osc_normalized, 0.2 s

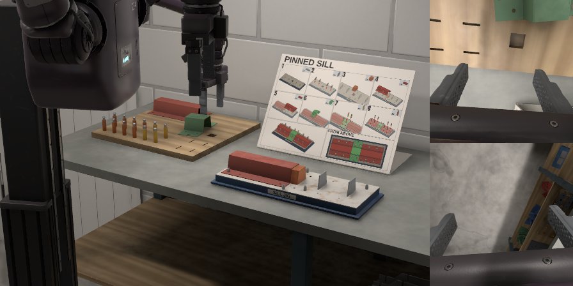R 349 -271 429, 0 0 -100, 0 100 0, 110. L 207 582 122, 0 0 -100, 40 92 0, 78. Base. Camera 593 -1474 746, -17 93 -33, 98 18 -1

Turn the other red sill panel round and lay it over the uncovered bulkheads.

[0.000, 0.000, 0.000, 0.000, 0.000, 0.000, -1.00, -0.164, 0.249, 0.005, -0.002, -0.011, -0.015, -0.41, 0.000, 0.000, 0.000]
